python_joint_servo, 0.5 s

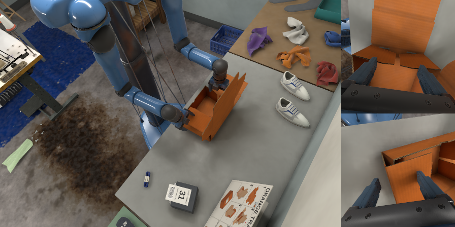R joints -1 -13 114 23 -94 3, 380 -122 928, 11 39 -91, -5 92 39, 84. L joints -14 -1 107 0 -106 -74, 418 132 932, 0 0 -100, 100 4 0, 94. Torso joints 800. Base. Camera 805 -537 2030, -42 31 -85, 77 62 -15
right.servo_j([-0.023, -0.219, 1.997, 0.402, -1.638, 0.057])
right.gripper.move(0.084)
left.servo_j([-0.242, -0.010, 1.866, -0.002, -1.857, -1.286])
left.gripper.move(0.094)
torso.move(0.800)
base.move(0.000, 0.000, 0.000)

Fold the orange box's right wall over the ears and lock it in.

right.servo_j([-0.259, -0.167, 1.982, 0.216, -1.674, 0.262])
left.servo_j([-0.240, -0.011, 1.850, 0.001, -1.842, -1.286])
